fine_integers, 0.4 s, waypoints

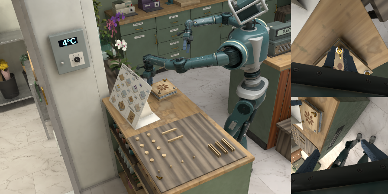R 526 -93 1070, -16 55 -82, 19 -80 -57, 110. L 626 289 934, 1 -1 -100, 8 -100 1, 21. Base. Camera -493 1814 2034, 51 -67 -54, -82 -56 -9
52586,-9340,106957,-25181,-3063,1339,11000,62585,28884,93424,31323,1210,77,2137,0,0,0

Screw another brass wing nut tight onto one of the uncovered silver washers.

52580,-9335,106944,-25182,-3064,1337,11000,62580,28879,93364,29533,10551,109,4285,4,-4,-1
